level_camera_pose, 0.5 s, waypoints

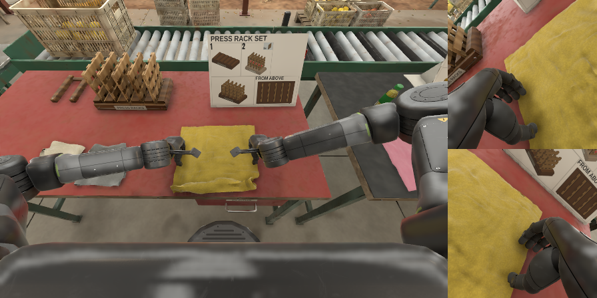R 117 595 342, 0 100 0, -3 0 100, 52, tips 14 14 124, 21 80 125, 4 80 125, -13 81 122, -28 83 109. L -170 595 335, -1 100 0, 2 0 -100, 51, tips 15 -14 124, 21 -80 125, 4 -80 125, -12 -81 122, -27 -82 110. Base. Head 0 57. Camera 1416, 0 85 53, 100 0 0
R529649336500600500497500600052t500500500i500500500m500500500r500500500l500500500 L458649334499600500502500400051t500500500i500500500m500500500r500500500l500500500 B500500500 E500500

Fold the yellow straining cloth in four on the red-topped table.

R529651336500600500497500600052 L458651334499600500502500400051m500501500 E501500
